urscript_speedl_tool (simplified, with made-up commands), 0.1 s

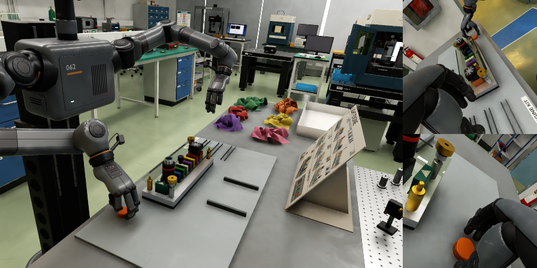R -179 514 627, 0 100 0, 77 0 -63, 43, tips 17 17 124, 26 76 125, 6 77 125, -13 40 66. L 72 356 1092, 0 100 0, 28 0 96, 38, tips 17 -19 123, 26 -74 124, 6 -74 125, -13 -40 67. Base. Camera 545, 3 40 92, 100 -7 0

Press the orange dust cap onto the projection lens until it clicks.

right: speedl(in_tool([0.004, 0.000, 0.015, 0.00, 0.00, 0.00]), a=5)
right: rq_move(181)
right: set_thumb([0.000, 0.000, 0.000])
right: set_index([0.000, 0.000, 0.000])
right: set_middle([0.000, 0.000, 0.000])
right: set_ring([0.000, 0.000, 0.000])
left: speedl(in_tool([0.000, 0.000, 0.000, 0.00, 0.00, 0.00]), a=5)
left: rq_move(155)
left: set_thumb([0.000, 0.000, 0.000])
left: set_index([0.000, 0.000, 0.000])
left: set_middle([0.000, 0.000, 0.000])
left: set_ring([0.000, 0.000, 0.000])
set_base([0.000, 0.000, 0.00])
